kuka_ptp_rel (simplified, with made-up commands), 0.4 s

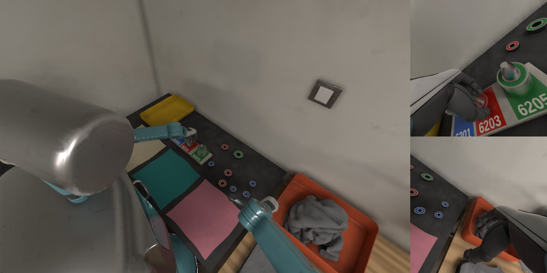R joints 101 43 -119 120 -140 64 -84, 470 -170 177, 0 0 -100, 100 0 0, 60, tips 15 9 124, 21 84 125, 4 84 125. L joints 13 40 -22 100 11 -68 53, 473 363 36, -1 0 -100, -91 -42 0, 32, tips 14 -22 124, 21 -69 125, 4 -70 125. Torso joints 377. Base. Camera 156 -252 903, 36 54 -76, 84 -55 1

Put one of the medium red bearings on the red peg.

R: GRIP(59.9)
L: PTP_REL {A1 -0.11, A2 -0.15, A3 -0.07, A4 -0.44, A5 -0.19, A6 0.48, A7 0.02}
L: GRIP(17.3)
L: SET_thumb({thumb_x 0.0, thumb_y 5.0, thumb_z 2.0})
L: SET_index({index_x 0.8, index_y -2.7, index_z 1.3})
L: SET_middle({middle_x -0.7, middle_y -2.0, middle_z 0.4})
